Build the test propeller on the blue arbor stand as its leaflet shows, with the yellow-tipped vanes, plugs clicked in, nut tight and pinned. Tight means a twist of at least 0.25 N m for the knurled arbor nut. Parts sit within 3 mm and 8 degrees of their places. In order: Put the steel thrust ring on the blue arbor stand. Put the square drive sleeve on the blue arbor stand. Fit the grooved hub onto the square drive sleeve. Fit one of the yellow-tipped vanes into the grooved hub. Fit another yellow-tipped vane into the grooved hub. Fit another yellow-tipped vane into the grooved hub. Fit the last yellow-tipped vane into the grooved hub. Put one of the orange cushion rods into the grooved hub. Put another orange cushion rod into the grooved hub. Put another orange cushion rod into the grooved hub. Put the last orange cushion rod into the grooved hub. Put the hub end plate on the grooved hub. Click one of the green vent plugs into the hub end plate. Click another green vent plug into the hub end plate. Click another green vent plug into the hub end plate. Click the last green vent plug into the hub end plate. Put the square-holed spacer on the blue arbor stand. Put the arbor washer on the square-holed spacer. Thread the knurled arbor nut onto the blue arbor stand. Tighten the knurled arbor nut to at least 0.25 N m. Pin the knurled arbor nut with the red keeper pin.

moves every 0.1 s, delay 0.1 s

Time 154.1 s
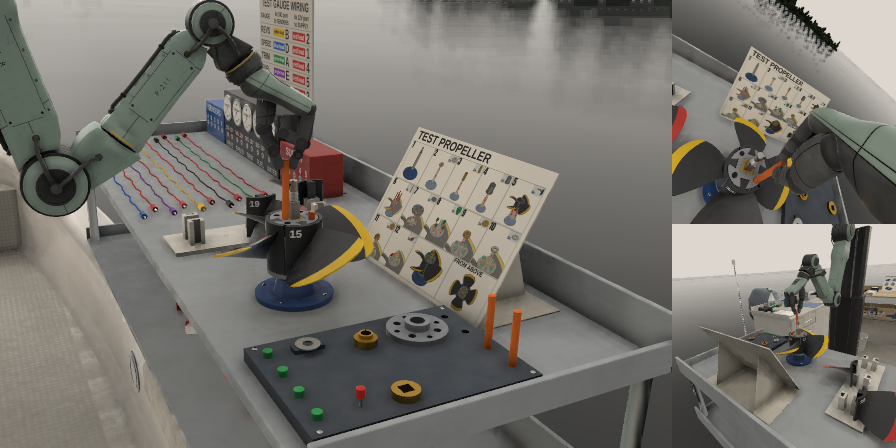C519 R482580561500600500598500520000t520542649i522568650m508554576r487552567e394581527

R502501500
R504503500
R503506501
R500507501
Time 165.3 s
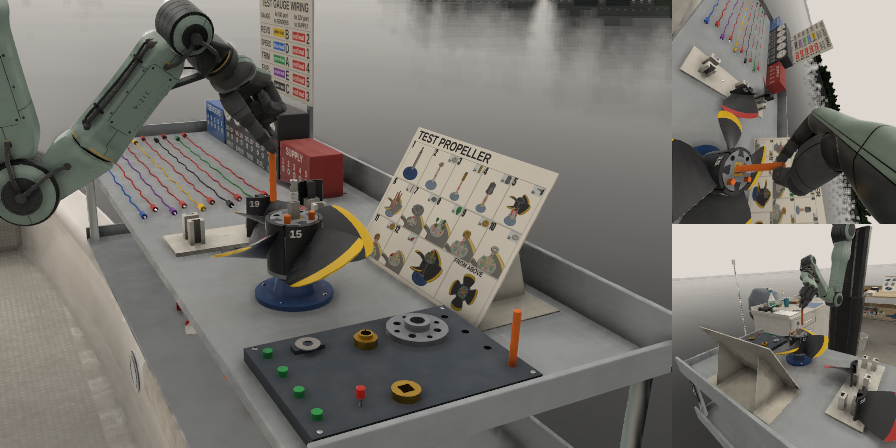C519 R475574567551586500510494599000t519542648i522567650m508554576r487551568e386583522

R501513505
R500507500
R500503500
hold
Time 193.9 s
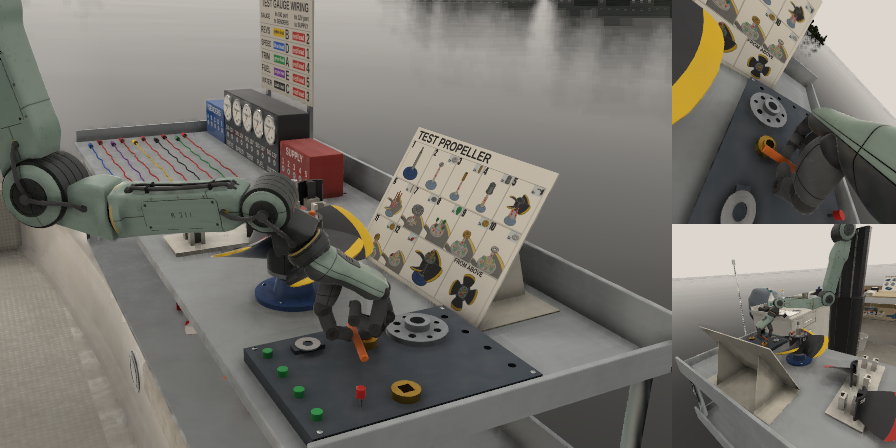C519 R512637500504600493599497513000t522542628i525568630m508553578r486550569e397580513

R498512488500489500500
R499514494500494500500
R500512498
R500508500
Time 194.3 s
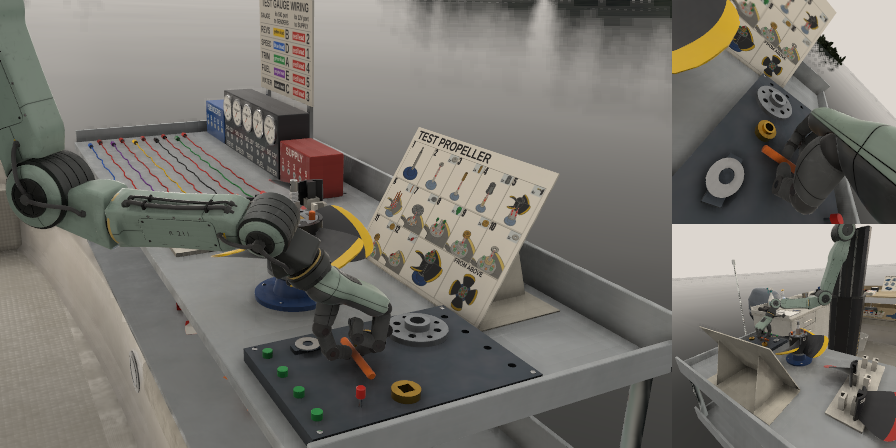C519 R512641495505600495595497530000t522542628i525568630m508553578r486550569e400579510

hold
hold
hold
Rt500502500i500498500
Rt501500500i500499500
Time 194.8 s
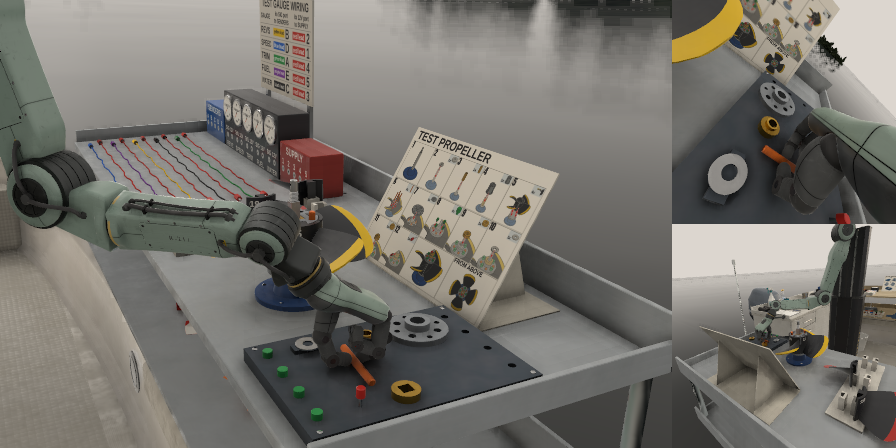C519 R512643495505600495595497530000t522542628i525568630m508553578r486550569e400579510

Rt500499500i500501500
hold
Rt500499499i500502499
Rt500498500
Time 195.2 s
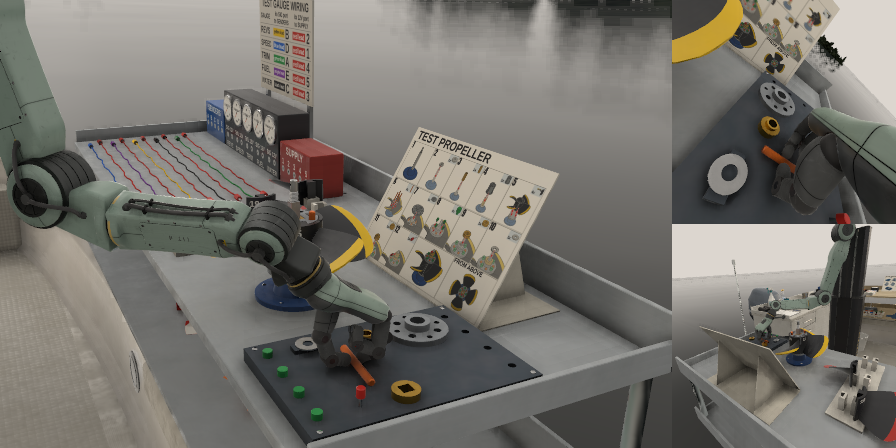C519 R512643495505600495595497530002t522540629i525569630m508553578r486550569e400579510

Rt500495500i499505500m500500501r500500501
Rt500495500i499508500m500499506r500499505
Ri499507501m500500507r500499507
Rm500500507r500499507
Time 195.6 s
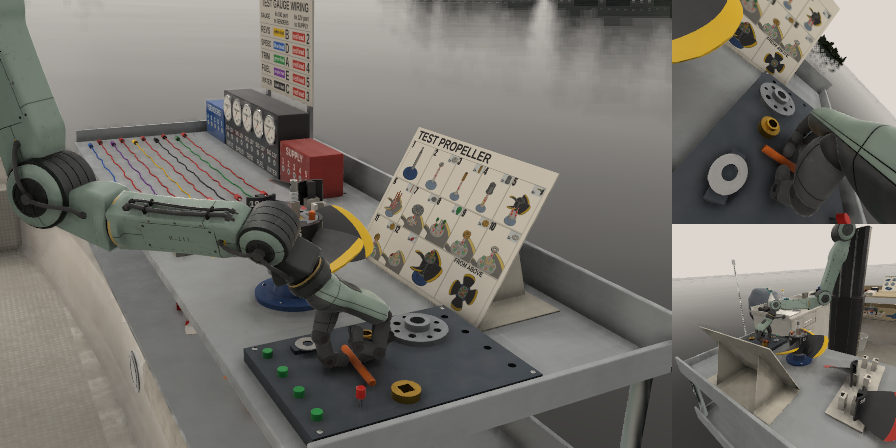C519 R512643495505600495595497530008t522536628i524574630m508553579r487550571e400579510

Rm500500506r500499505
Rr500499504
R501499496500499500500m500500503
R504498490501498500500
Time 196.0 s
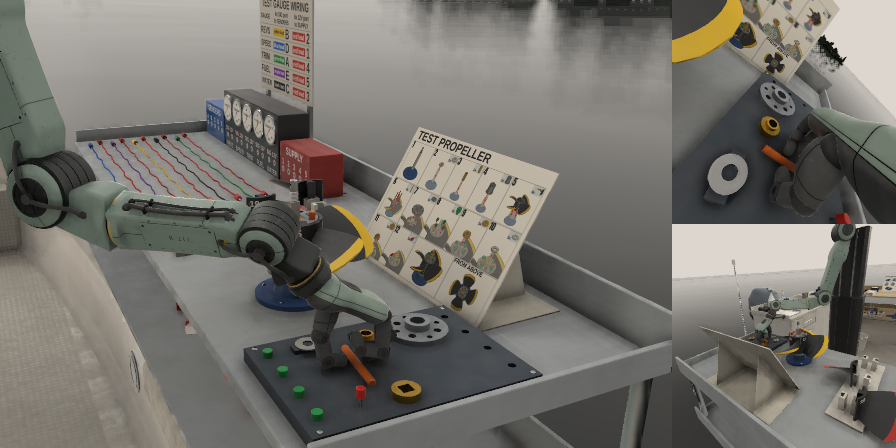C519 R512643495505600495595497530011t522535628i523577630m508553588r487548578e400579510

R507498482503498501500
R511499474504497502500
R511501473503496502500
R508501480502497501500
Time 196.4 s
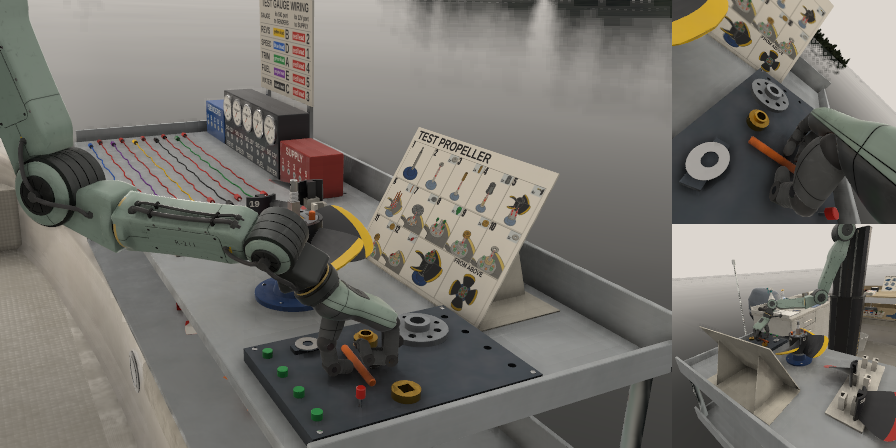C519 R515643488503600499594497533011t522535628i523577630m508553589r487548580e406577505

R503501490502499500500
R501501496
hold
hold
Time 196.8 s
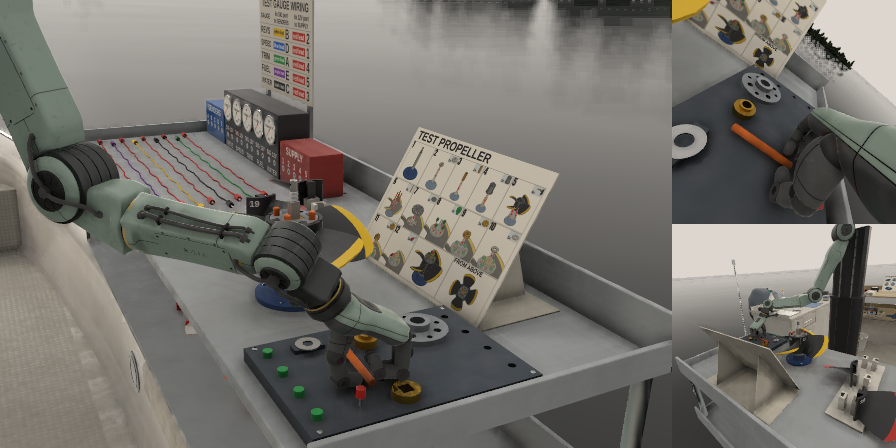C519 R517643482503600502593497536011t522535628i523577630m508553589r487548580e411574501

hold
hold
hold
R500502501
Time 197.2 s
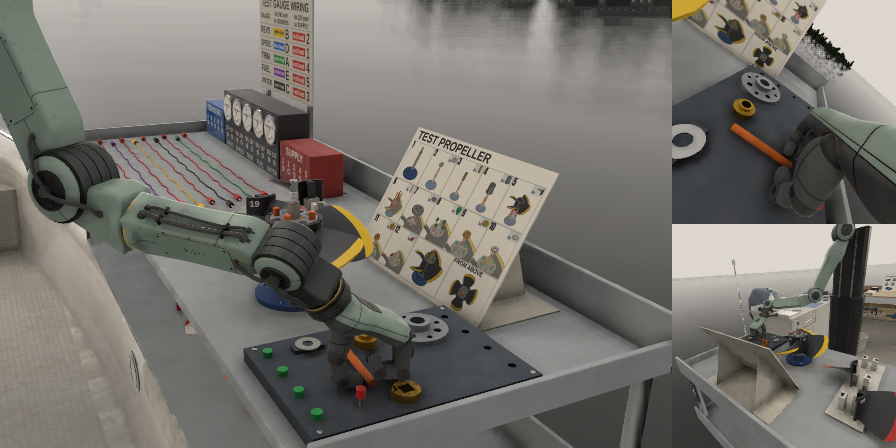C519 R517643482503600501593497536011t522535628i523577630m508553589r487548580e411574501

R500503500
Rt500500501
R499503500
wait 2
Rt500503501i500497501
Rt500504501i500496501
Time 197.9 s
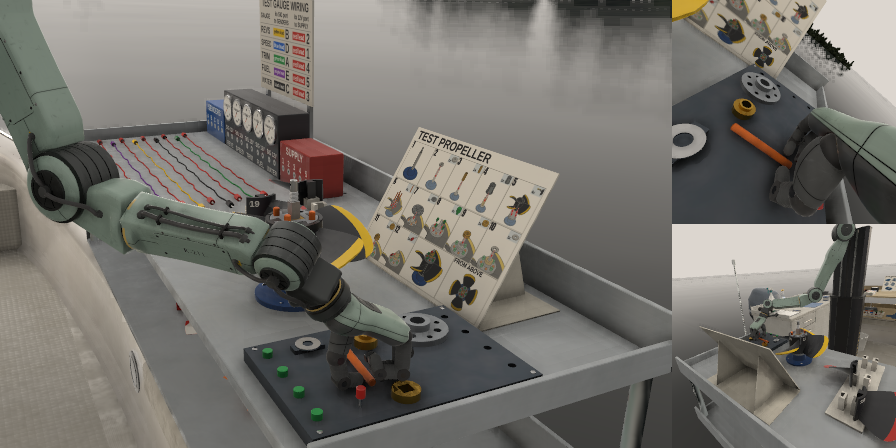C519 R517643482503600501593497536011t522535628i523577630m508553589r487548580e412574501

Ri500495500
R500503501t500503500i500495500
Ri500495500
R500502500i500496500
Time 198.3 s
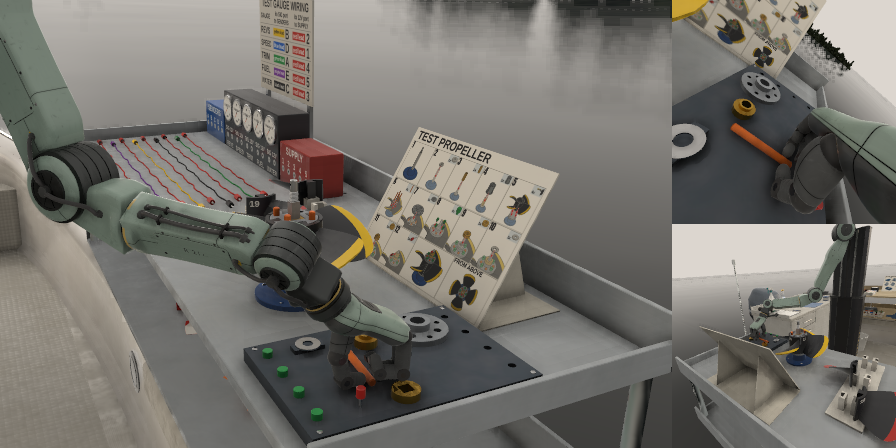C519 R517643482503600501593497536004t522540628i524571630m508553589r487548580e412574501

Rt500502500i500496500
Rt500503500i500499500
Rt500500499
Rt500502499i500498499m500500498r500500497
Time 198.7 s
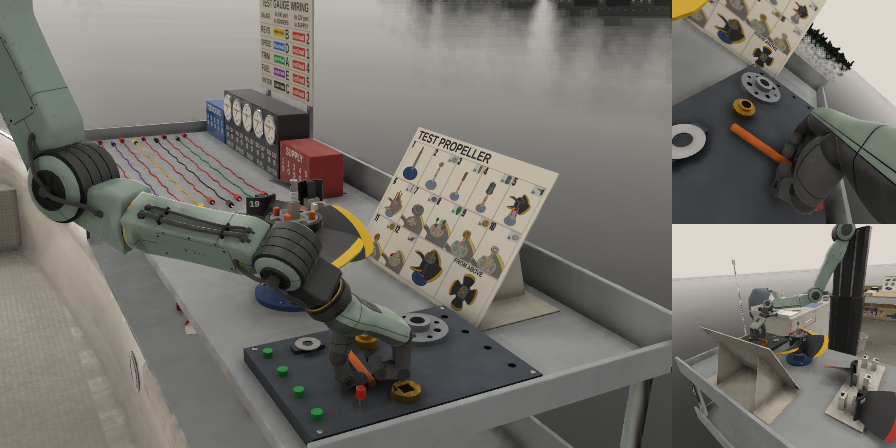C519 R517643482503600501593497536000t522541628i524569630m508553589r487548580e412574500

Ri501497499m500500496r500500496
R499502501t501504499i501496499
Rm500500496r500500496
Rm500500496
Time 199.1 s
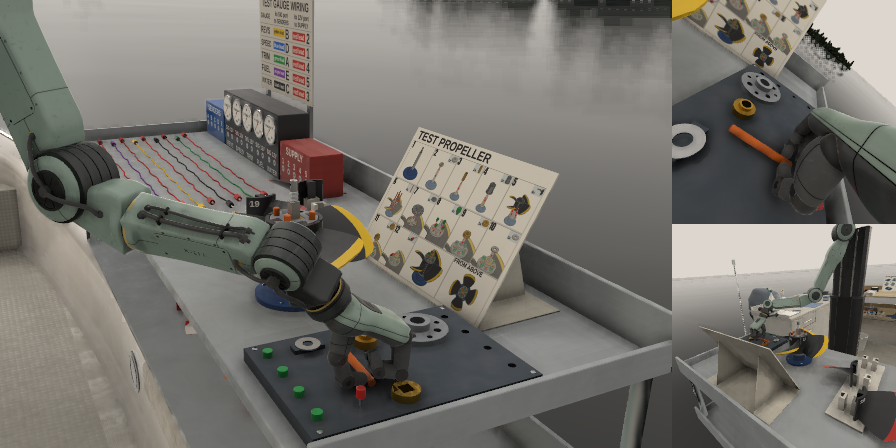C519 R517644482503600501593497536000t522541628i525568630m508553585r487548576e412574501

R500503500i500496499m500500496r500500497
Rm500500496r500501497
hold
Rm500500496r500501497
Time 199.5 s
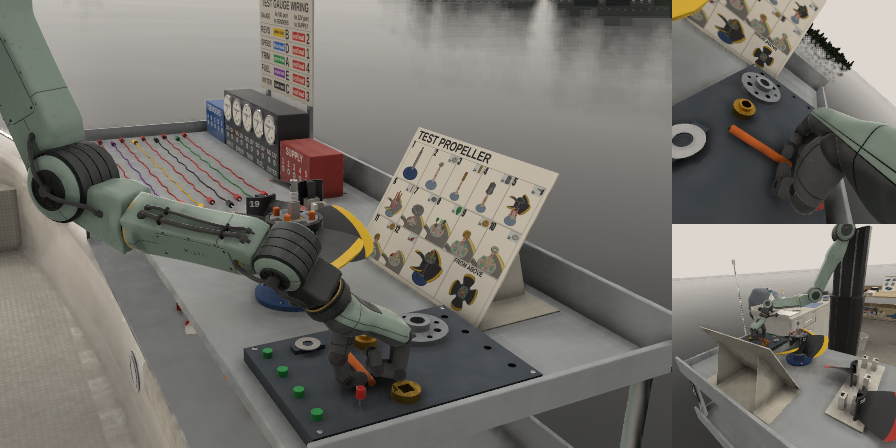C519 R517644482503600501593497536000t522542628i525567630m508553580r487549572e412574500

hold
Rm500501497r500501497
hold
R499501501498499500500
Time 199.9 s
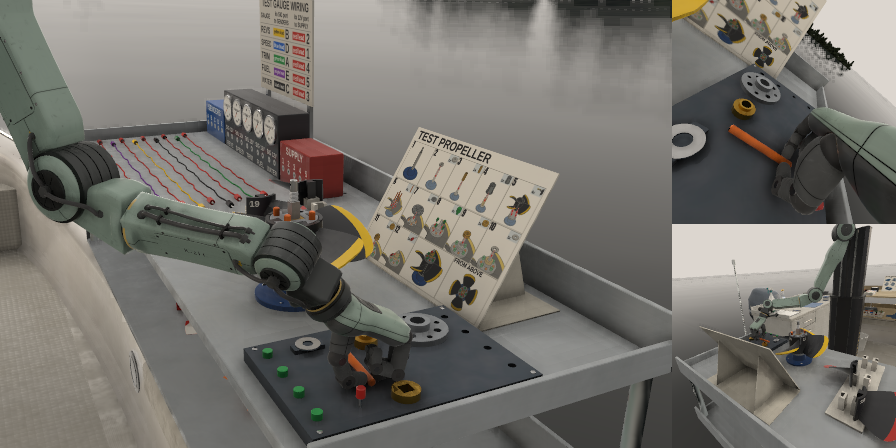C519 R517644482503600501593497536000t522541628i525567630m508554577r487550568e412574500

R499498501496499499500r500502499
R499494501493500497500
R500489502490500495500t501505498
R499486503487500494500
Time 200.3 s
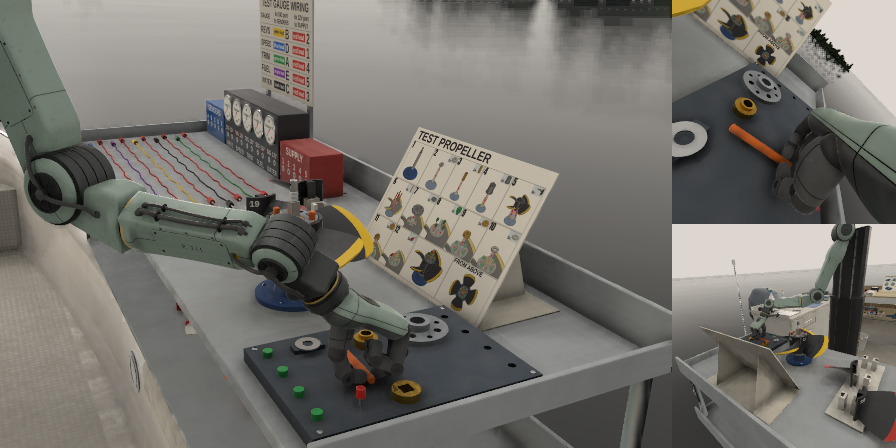C519 R517642482506600493593497537000t522541628i525567630m508554576r487552567e409575502

R498485504484500494500
R498486505483500493500
R498486506483500492500
R497486507483500493500
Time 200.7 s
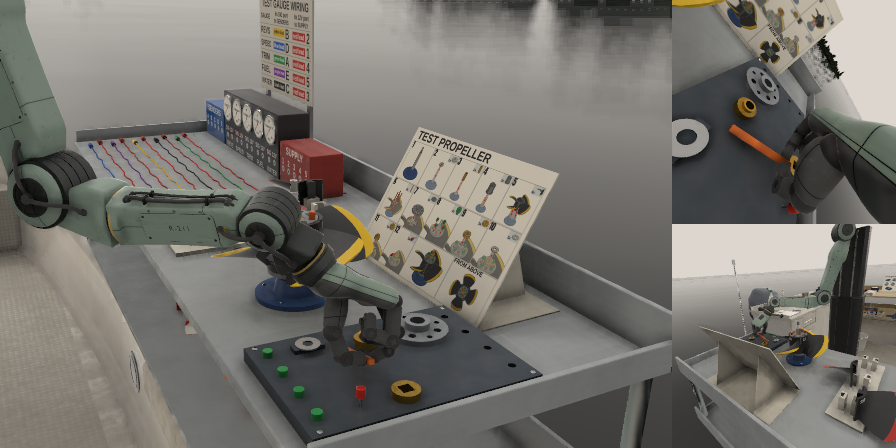C519 R517635483516594470593496537000t523542628i525567631m508554576r487552567e401579509

R496487507483500493500
R496488508483500493500
R496488509483500493500
R496489510484500492500
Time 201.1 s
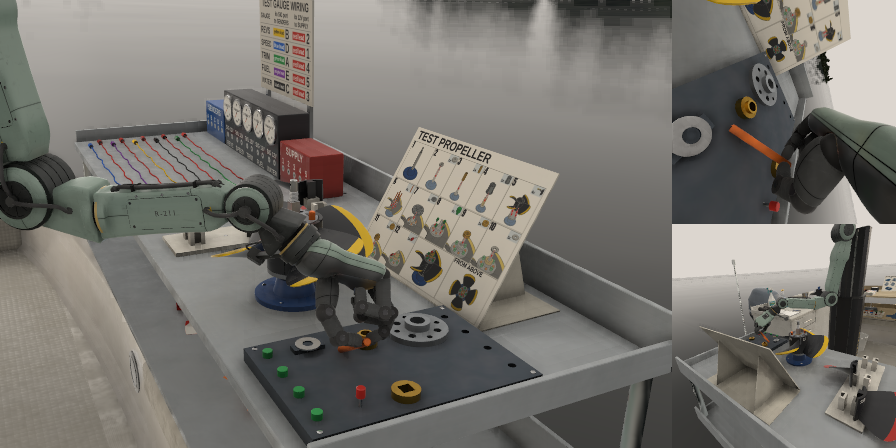C519 R515629485525581448592496538000t523542628i525567631m508554576r487552567e391582515

R495490511484500492500
R495491512483500493500
R495492512483500493500
R495492512484499493500
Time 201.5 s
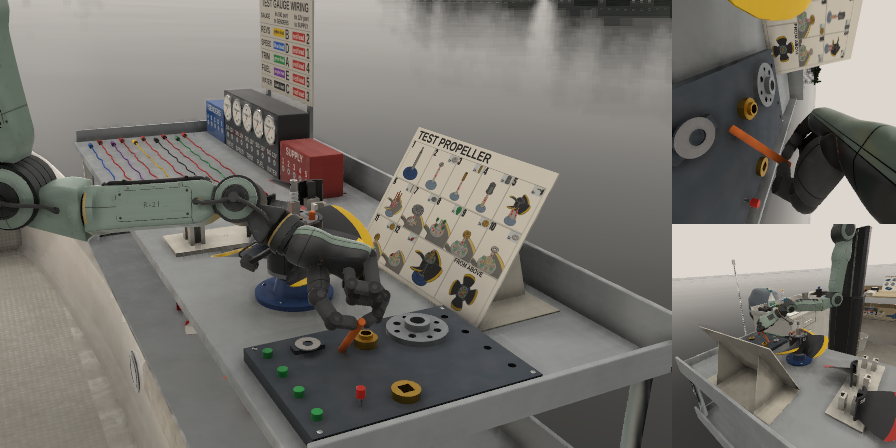C519 R514623489534563430592495539000t523542628i525567631m508554576r487552567e383583518

R495493511485499494500
R495493511485500494500
R494495511485500494500t500504499i501495498
R495495511486500494500
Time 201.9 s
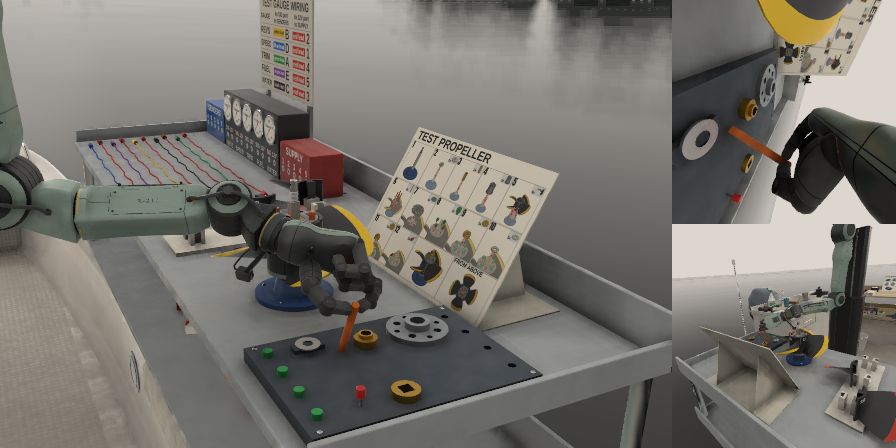C519 R512619494539542418591496541000t523542628i525567631m508554576r487552567e378583519

R496496509488500495500
R497496508490500496500
R498498506493500497500
R499499503496500498500
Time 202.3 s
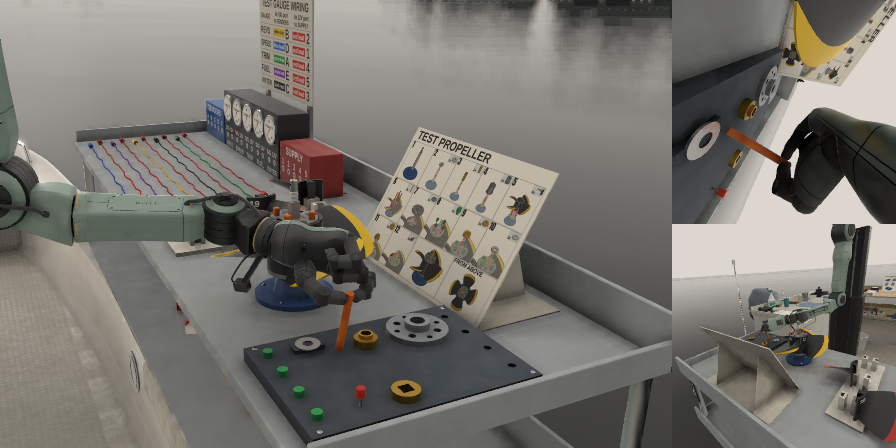C519 R510617498542525413591496542000t522542629i525567631m508554576r487552567e376583519

R499500501498500499500
R499499501499500499500
hold
R500500500
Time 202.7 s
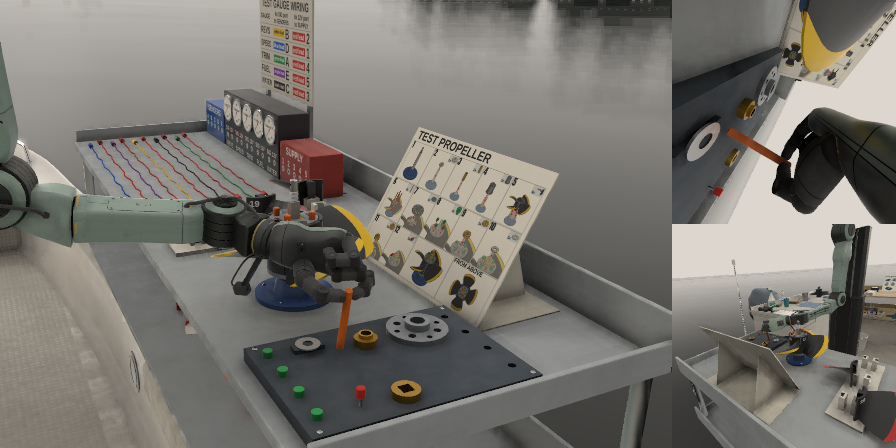C519 R510616498542521412591495542000t522542629i525567631m508554576r487552567e376583519

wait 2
R500493500
R500485500
R500475501
R501466503499501500500
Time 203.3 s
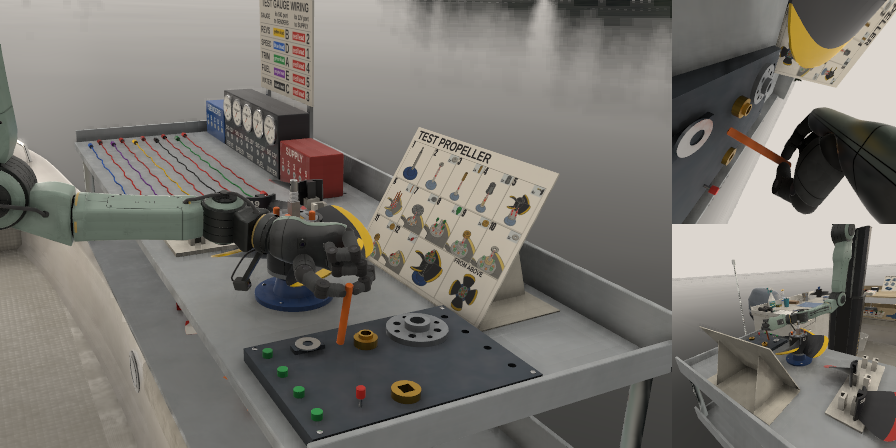C519 R510613498542521412591495542000t522542629i525567631m508554576r487552567e375583519

R505460513499502500500
R509458524498503499500
R511459531497503499500
R513460535497504499500
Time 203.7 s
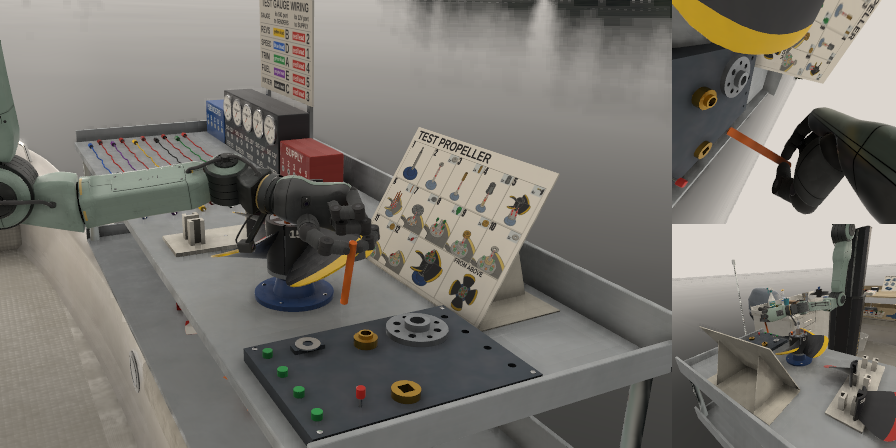C519 R512596504540520411591496540000t522542629i525567631m508554576r487552567e378583520

R513461536498504498500
R513461535498504498500
R512461535497505499500
R510462538497505499500
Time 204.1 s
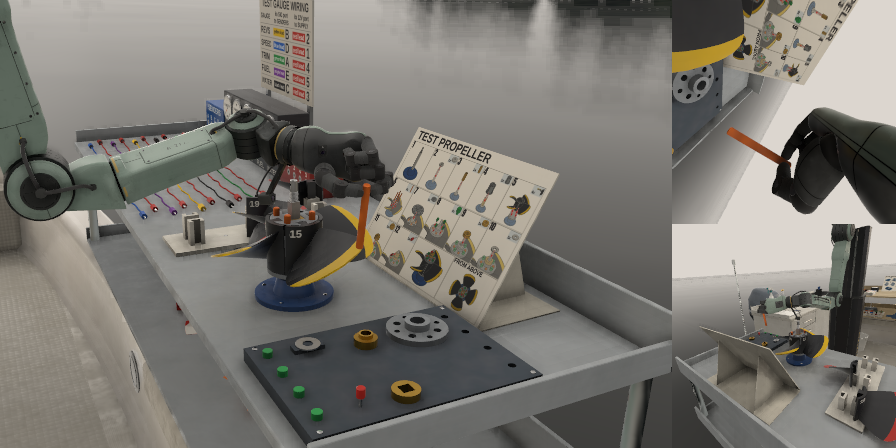C519 R517579519536515408593495535000t522542629i525567631m508554576r487552567e391582526

R503469542497504499500
R494477545497504498500
R482489546497505498500
R474500545497505499500
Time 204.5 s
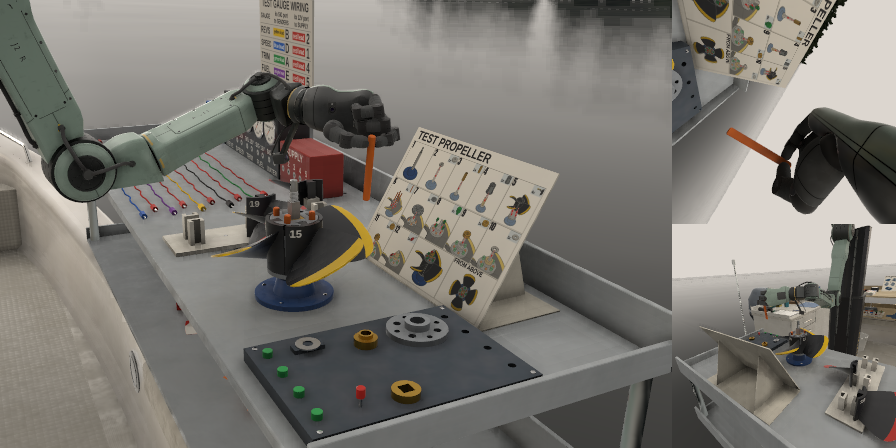C519 R518565537530510405596494529000t522542629i525567631m508554576r487552567e402577537

R470508542497505499500
R467513540497505499500
R467514539497504499500
R467515539498504499500
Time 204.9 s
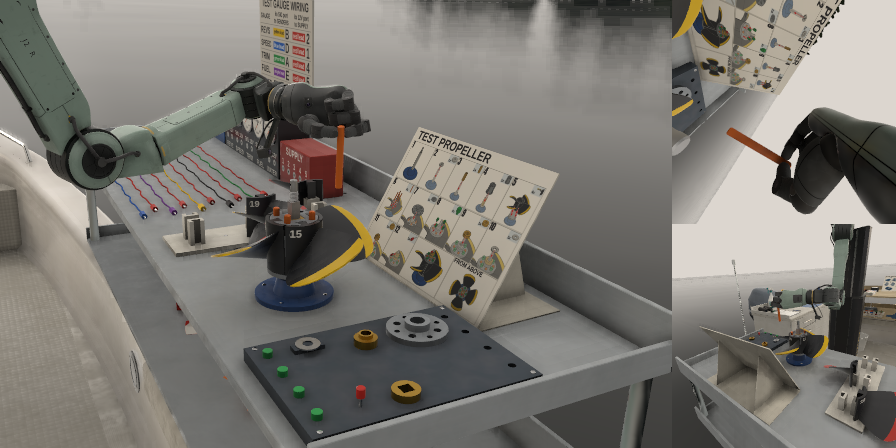C519 R505567556523505403597494523000t522542629i525567631m508554576r487552567e401576546

R467517538498505499500
R470519535498504500500
R481522523498503500500
R491525510
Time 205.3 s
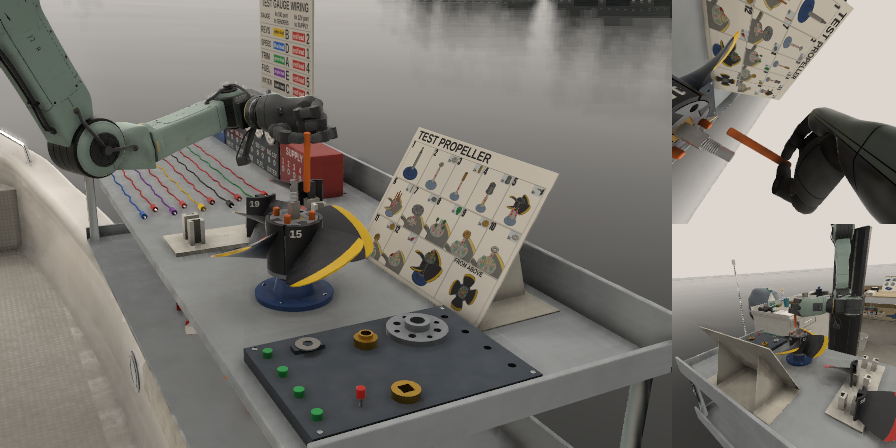C519 R490574573518501402598493518000t522542629i525567631m508554576r487552567e399573555

R498521502
R500514500
R500507499
hold
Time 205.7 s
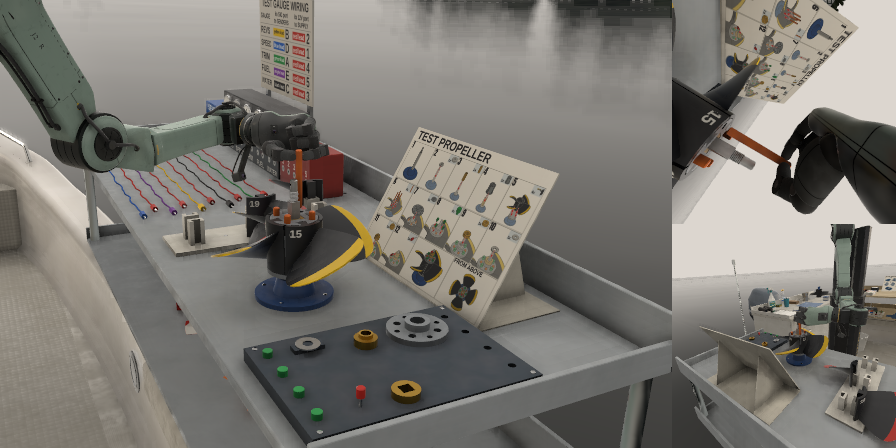C519 R488583576516500401598493516000t522542629i525567631m508554576r487552567e399572557

hold
hold
hold
R502501500
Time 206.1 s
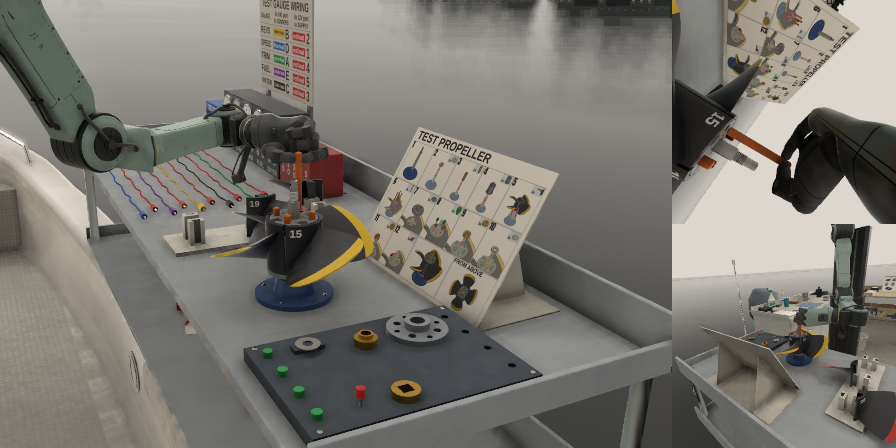C519 R488583576516501401598493516000t522542629i525567631m508554576r487552567e399572557

R503501500
hold
hold
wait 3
R500502500
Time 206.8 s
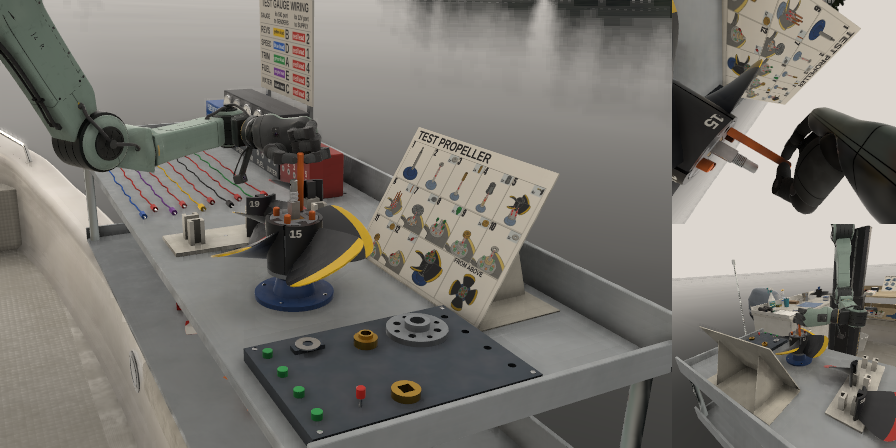C519 R488584576516501401598493516000t522542629i525567631m508554576r487552567e400572557

R500503500t502504498
R500504500
R500505499
R500505499
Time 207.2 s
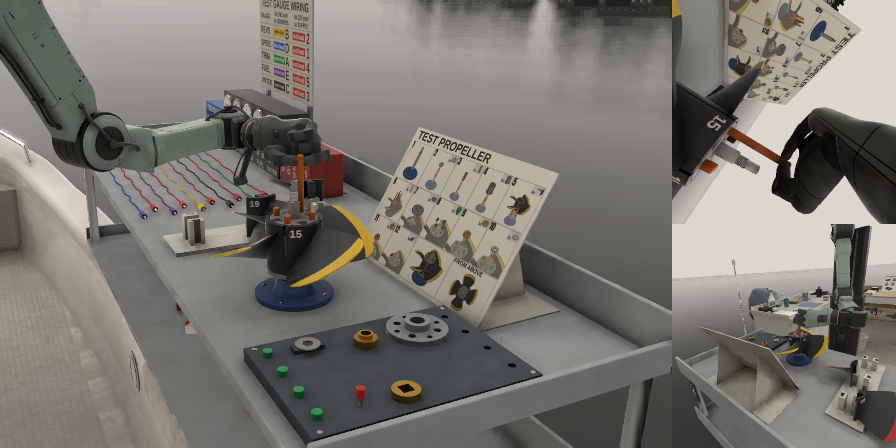C519 R488585576516500401598493516000t523542629i525566631m508554576r487552567e400572557

R500503500
hold
R500501500
hold
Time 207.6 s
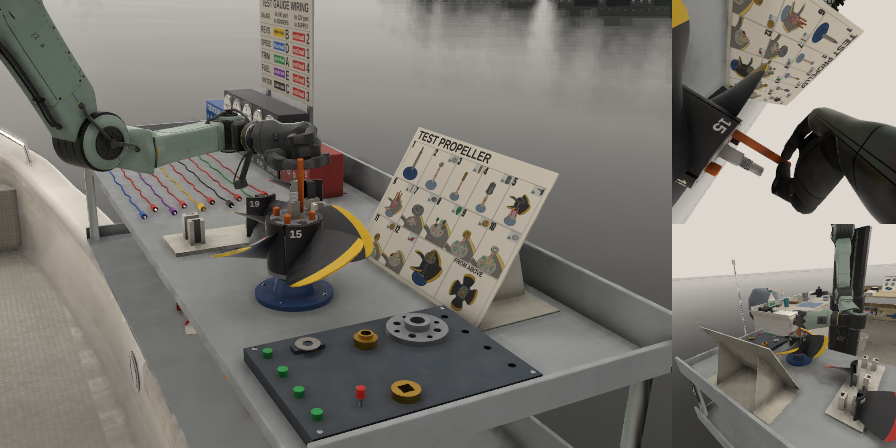C519 R488586575516500401598493516000t523542628i525566631m508554576r487552567e400572557

hold
hold
R500507500
R500515500
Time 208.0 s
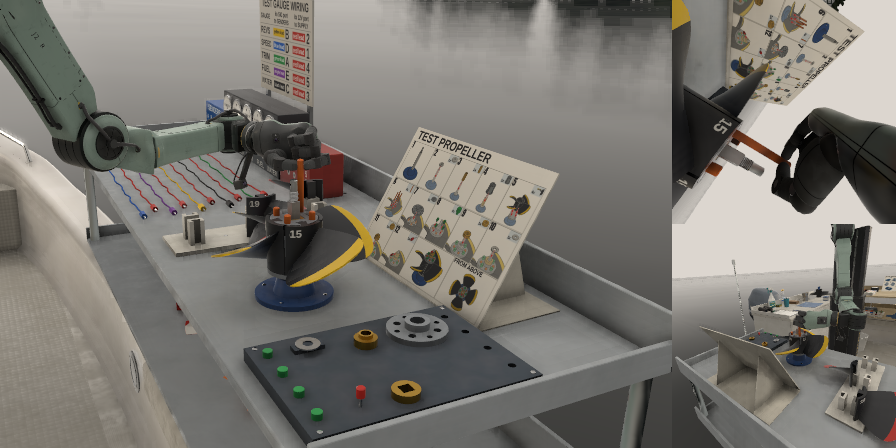C519 R488587575516501401598493516000t523542628i525566631m508554576r487552567e400572557

R500522500
R500526500
R500526499
R500523499
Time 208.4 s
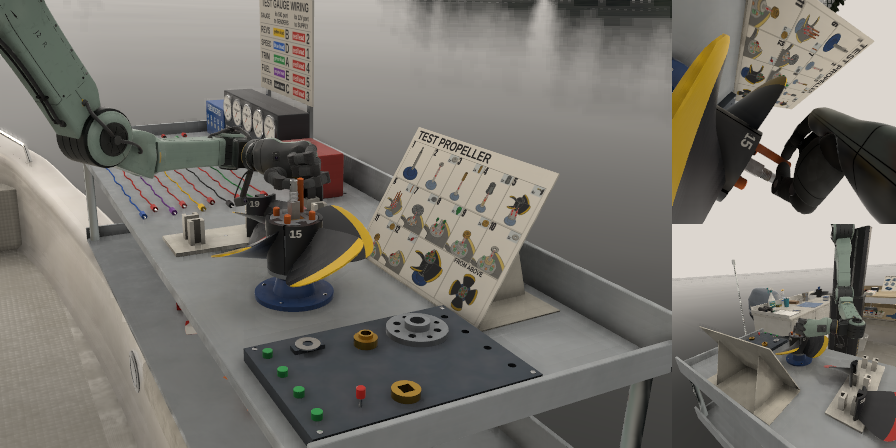C519 R488597575516500401598493516000t523542628i525566631m508554576r487552567e401571559

R500518500
R500513500
R500507499
hold
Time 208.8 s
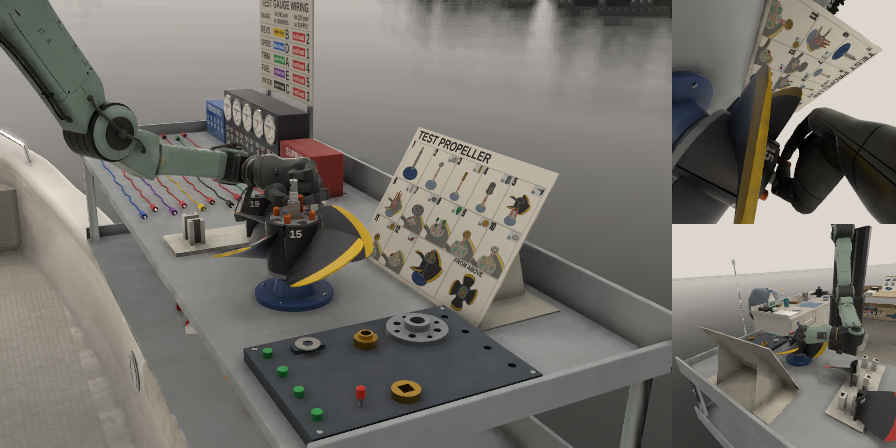C519 R488604575516500401598493516000t523542628i525566631m508554576r487552567e403569562

hold
hold
Rt500502500i500498499
Rt500499500i500499500
R500499500i500501500
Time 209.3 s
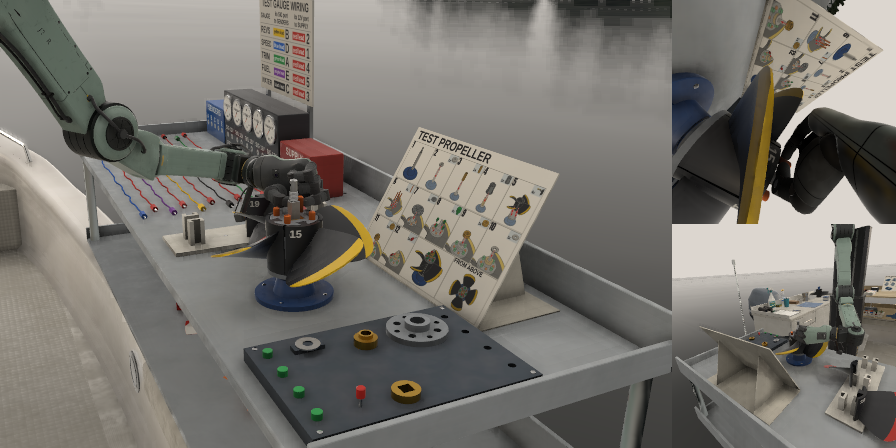C519 R488604575517501401598493516000t523542629i525567631m508554576r487552567e403569562

hold
Rt500499500i500501500
Ri500502500
Rt500494500i499506499m500500501r500500501
Rt500490501i498512499m500499506r500498505
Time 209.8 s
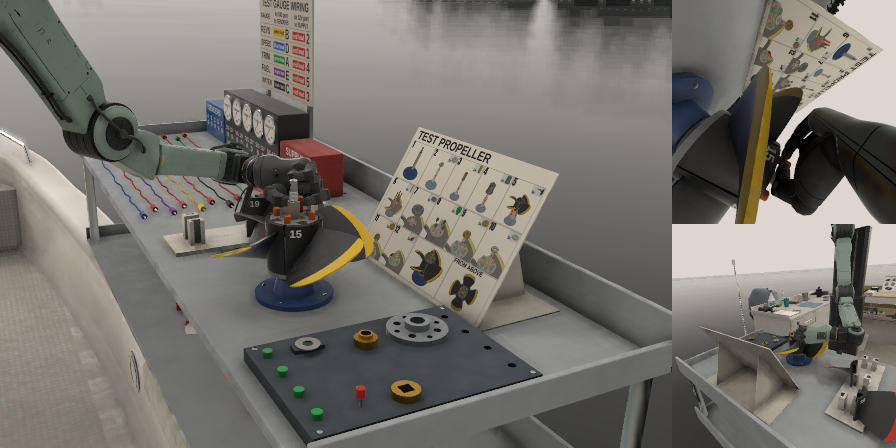C519 R488604575516501401598493516002t523540629i525568631m508554576r487552567e403569562

Rt500493500i499509500m500498509r500499506
Rt500498500m500498509r500499506
Rt500503500m499500507r500499506
Ri500499500r500498505
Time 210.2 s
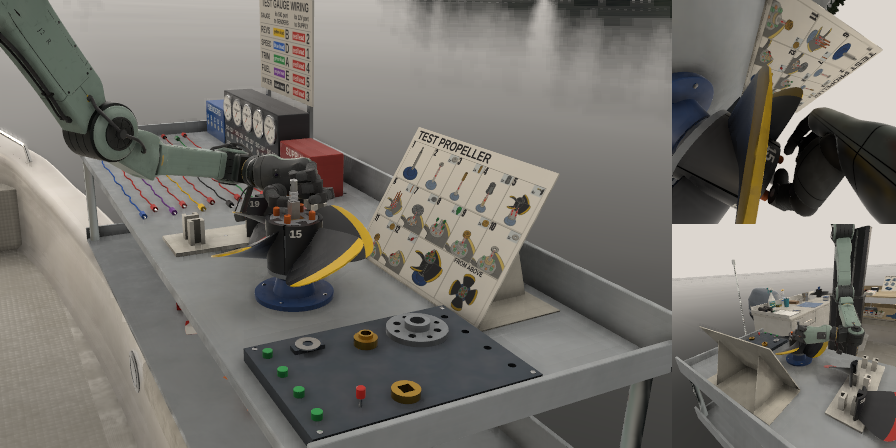C519 R488604575516501401598493516014t522532629i523579630m508552585r487551573e403569562

R500497500m500501503r500498505
R500492500
R500483499m500500501
R500473499
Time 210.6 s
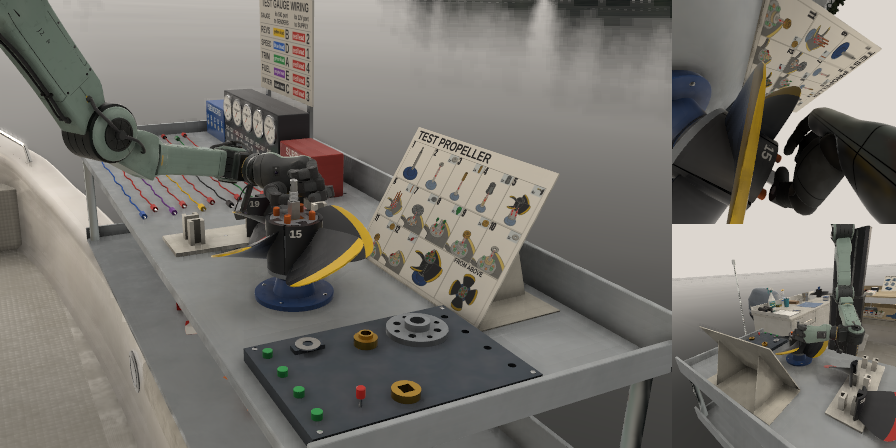C519 R488602575517501401598493516012t522535629i523578630m508553589r487548579e402569561

R500466500
R500464500
R499470500
R500479500
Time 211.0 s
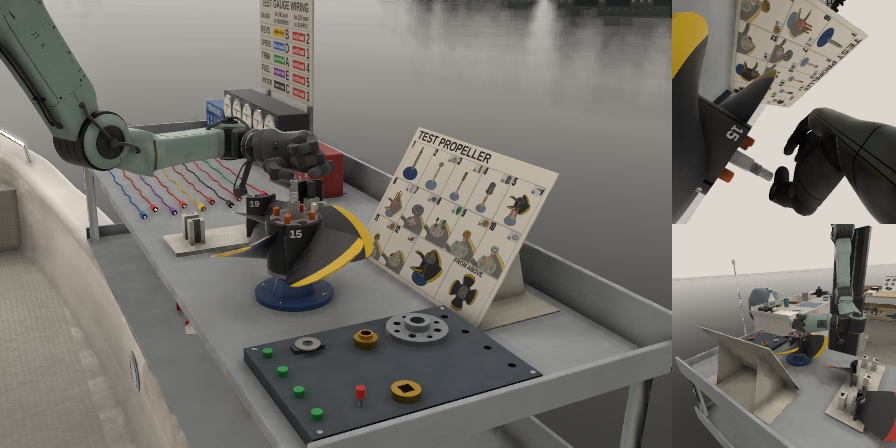C519 R488589575517501401598493517011t522535629i523578630m508553589r487548580e400572557

R500488500
hold
hold
hold
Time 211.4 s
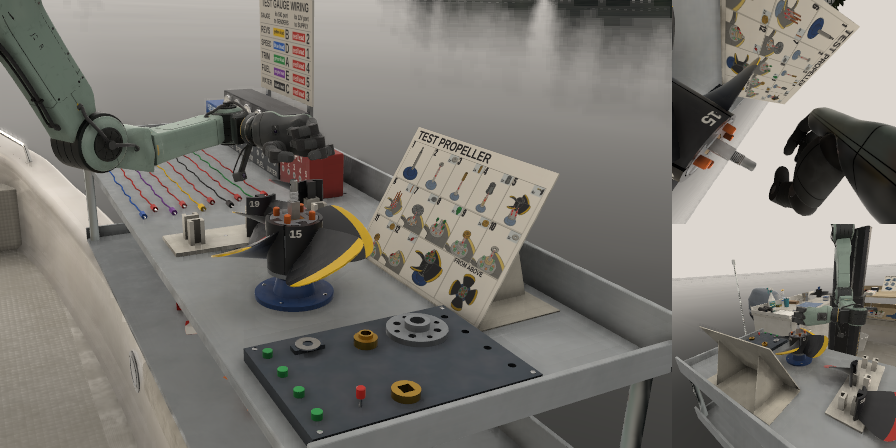C519 R488582575517501401598493516011t522535629i523578630m508553589r487548580e399572557

hold
Rt500499501i500502503m500500501
Rt500491510i499511513m499501512
Rt501478518i501528519m498514538
Rt499463518i504537515m499548555
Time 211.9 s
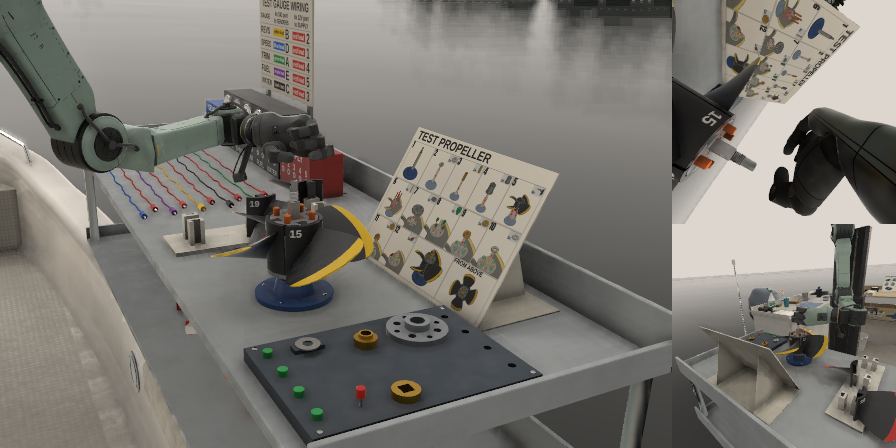C519 R488583575516501401598493516015t522533632i523582636m508552593r487548580e399572557

Rt500462509i507533505m501563546
Rt497475500i507518499m502555521
Rt497488498i504507499m502531503
Rm501514499
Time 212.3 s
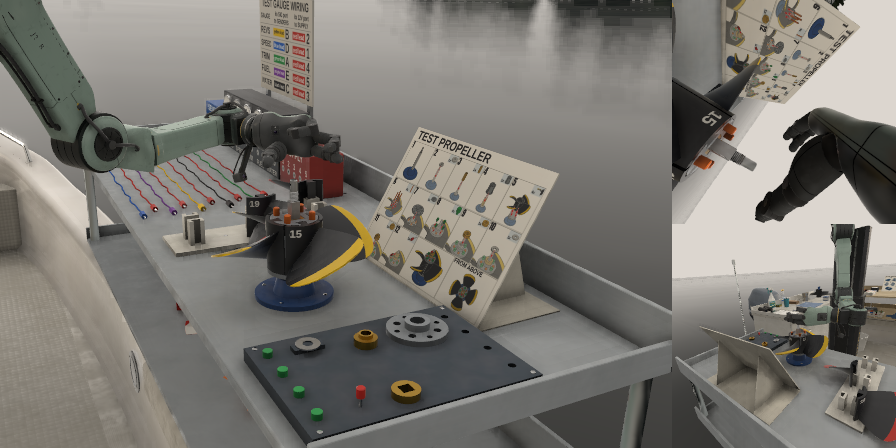C519 R488583575516501401598493516107t522491649i529623650m507612651r487548580e399572557

Ri500501500
hold
hold
hold
R504499495504499501500t500508501i500497501m500496500
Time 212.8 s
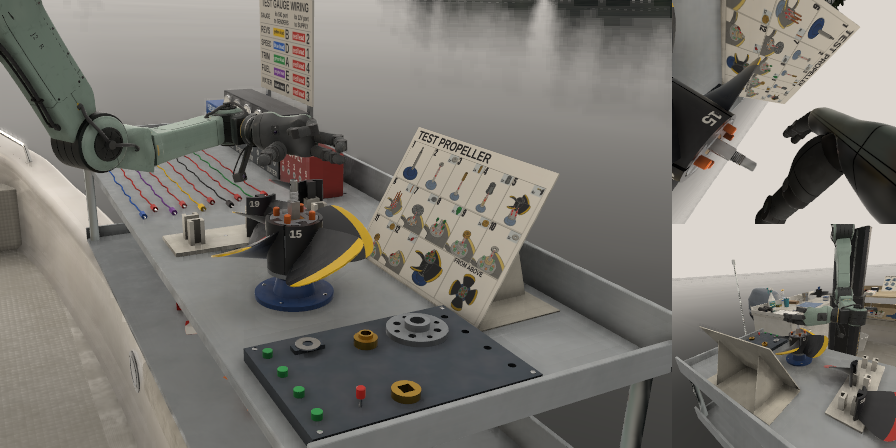C519 R488583575516501401598493516115t519487647i530625649m508626650r487548580e399572557

R509499490507499502500t500512501i500493501m500493500
R515501484511498503500t500513501i500490501m500490500
R519503479515497504500t500511500i500490500m500490500
R520506477517496505500t500511500i500491499m500489500
